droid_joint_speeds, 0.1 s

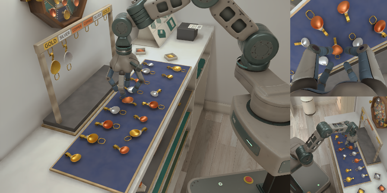R joints 89 -76 40 80 -1 58 4, 522 -270 75, 4 0 -100, 96 -28 3, 52, tips 0 -36 157, 36 0 157, 0 36 158, -36 0 157. Torso joints 513. Base. Camera 557 597 631, -11 -82 -57, -99 15 -2

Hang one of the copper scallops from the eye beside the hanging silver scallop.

[-0.08, 0.12, 0.16, -0.07, -0.05, 0.06, -0.27, 0.68, 0.000, 0.000, 0.000, 0.000, 0.000, 0.000, 0.000, 0.000, 0.000, 0.000, 0.000, 0.000, 0.000, 0.000, 0.000, 0.00]
